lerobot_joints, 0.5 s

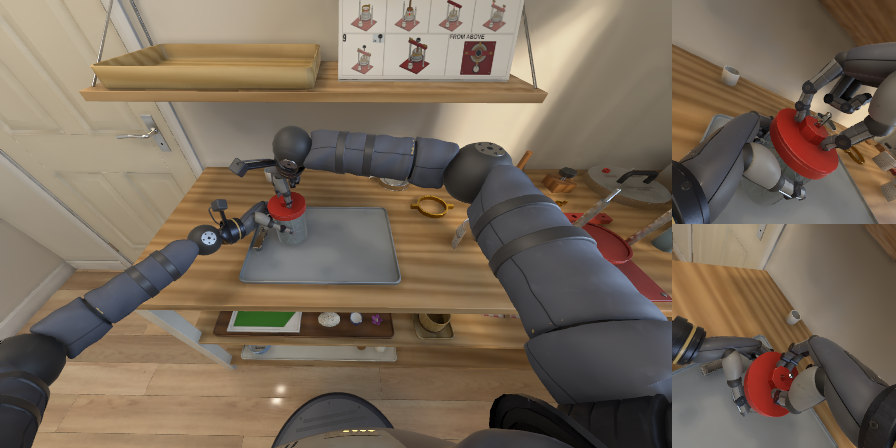R joints 92 12 -90 83 -120 69 -121, 614 56 156, 0 1 -100, 96 30 0, 31, tips 13 24 124, 24 69 125, 7 70 125, -10 40 62, -21 39 56. L joints 48 42 -63 89 101 -15 35, 615 58 86, 0 -94 -34, -100 0 0, 88, tips 15 6 124, 21 -98 126, 4 -97 126, -12 -96 122, -28 -93 108. Torso joints 698. Camera 129 -12 550, 68 -10 -72, -15 -99 0
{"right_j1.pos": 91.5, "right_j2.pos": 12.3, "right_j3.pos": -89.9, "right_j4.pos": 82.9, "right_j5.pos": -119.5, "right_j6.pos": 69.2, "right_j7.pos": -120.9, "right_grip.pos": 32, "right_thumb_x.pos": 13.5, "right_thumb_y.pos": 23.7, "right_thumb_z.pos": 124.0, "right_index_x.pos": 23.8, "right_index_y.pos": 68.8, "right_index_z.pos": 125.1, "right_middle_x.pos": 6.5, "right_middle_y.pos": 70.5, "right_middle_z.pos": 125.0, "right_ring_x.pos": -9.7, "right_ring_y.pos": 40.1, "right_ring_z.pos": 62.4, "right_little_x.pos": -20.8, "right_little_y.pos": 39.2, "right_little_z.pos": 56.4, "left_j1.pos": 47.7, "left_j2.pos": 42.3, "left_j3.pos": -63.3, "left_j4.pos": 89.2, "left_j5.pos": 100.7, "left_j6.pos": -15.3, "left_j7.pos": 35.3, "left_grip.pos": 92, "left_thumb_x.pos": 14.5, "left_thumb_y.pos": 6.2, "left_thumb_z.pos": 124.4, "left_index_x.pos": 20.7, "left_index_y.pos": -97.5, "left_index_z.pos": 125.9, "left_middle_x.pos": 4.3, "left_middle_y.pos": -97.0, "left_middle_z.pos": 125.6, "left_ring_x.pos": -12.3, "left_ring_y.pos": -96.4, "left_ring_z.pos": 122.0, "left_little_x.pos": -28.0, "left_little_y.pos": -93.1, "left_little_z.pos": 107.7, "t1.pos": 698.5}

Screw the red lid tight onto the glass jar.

{"right_j1.pos": 91.8, "right_j2.pos": -3.7, "right_j3.pos": -90.6, "right_j4.pos": 66.8, "right_j5.pos": -124.0, "right_j6.pos": 98.9, "right_j7.pos": -77.9, "right_grip.pos": 16, "right_thumb_x.pos": 19.7, "right_thumb_y.pos": 56.5, "right_thumb_z.pos": 112.1, "right_index_x.pos": 22.1, "right_index_y.pos": 51.4, "right_index_z.pos": 120.1, "right_middle_x.pos": 5.5, "right_middle_y.pos": 53.5, "right_middle_z.pos": 119.0, "right_ring_x.pos": -9.6, "right_ring_y.pos": 41.0, "right_ring_z.pos": 56.7, "right_little_x.pos": -20.9, "right_little_y.pos": 39.8, "right_little_z.pos": 53.0, "left_j1.pos": 47.6, "left_j2.pos": 42.3, "left_j3.pos": -63.3, "left_j4.pos": 89.2, "left_j5.pos": 100.7, "left_j6.pos": -15.1, "left_j7.pos": 35.2, "left_grip.pos": 77, "left_thumb_x.pos": 14.2, "left_thumb_y.pos": -27.7, "left_thumb_z.pos": 126.4, "left_index_x.pos": 20.4, "left_index_y.pos": -82.8, "left_index_z.pos": 127.9, "left_middle_x.pos": 4.7, "left_middle_y.pos": -81.0, "left_middle_z.pos": 125.2, "left_ring_x.pos": -12.3, "left_ring_y.pos": -90.3, "left_ring_z.pos": 122.3, "left_little_x.pos": -28.0, "left_little_y.pos": -93.0, "left_little_z.pos": 107.7, "t1.pos": 699.4}
